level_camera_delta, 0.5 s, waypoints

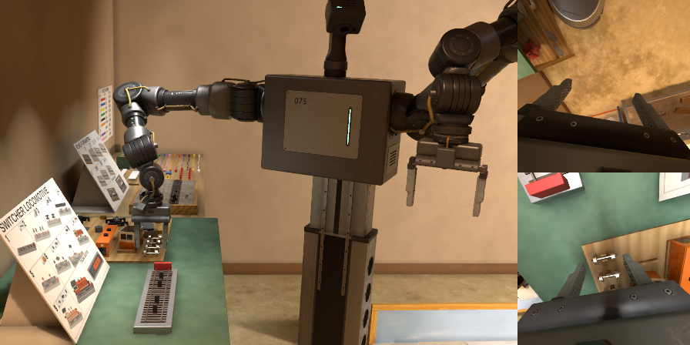R -299 553 1519, 0 100 0, -100 0 -8, 68. L 362 255 981, 0 100 0, 89 0 -45, 110. Base. Camera 605, 1 21 98, 100 -4 0

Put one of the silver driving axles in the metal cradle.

R499528499500499500500 L500500499 B500500500
